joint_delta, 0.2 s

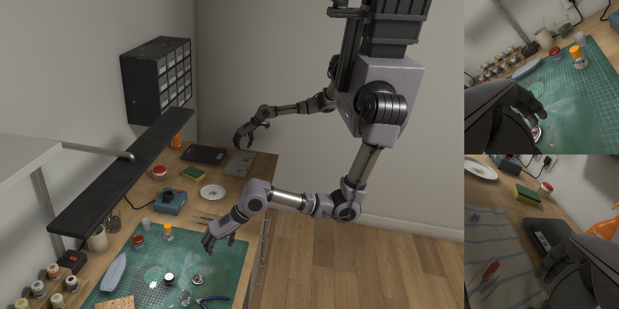R joints -12 44 93 61 -43 -27, 416 -480 48, 4 3 -100, 94 34 5, 40, tips 15 19 124, 23 74 126, 5 75 125, -13 75 122, -34 75 110. L joints 3 2 102 -5 -68 11, 499 299 103, 0 0 -100, -98 -18 0, 55, tips 15 -11 124, 24 -82 125, 5 -82 126, -14 -82 122, -36 -83 109. Torso joints 700. Base. Camera 461 1143 960, 1 -86 -51, -100 -3 4

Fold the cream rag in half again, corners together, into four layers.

R524513474598458353501t500500500i500500500m500500500r500500500l500500500 Lt500499500i500501500m500500500r500501500l500500500 B500500500
